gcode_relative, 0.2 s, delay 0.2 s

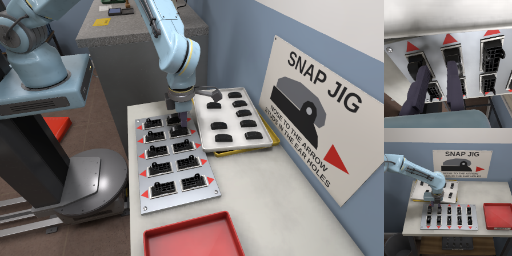R 505 -359 49, 0 0 -100, 0 -100 0, 27. Camera 430 -811 442, 16 72 -68, 97 -23 -2

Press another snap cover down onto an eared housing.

G91 G1 X4.2 Y-0.2 Z15.9 A-0.2 B-0.3 C-0.2 S26.8
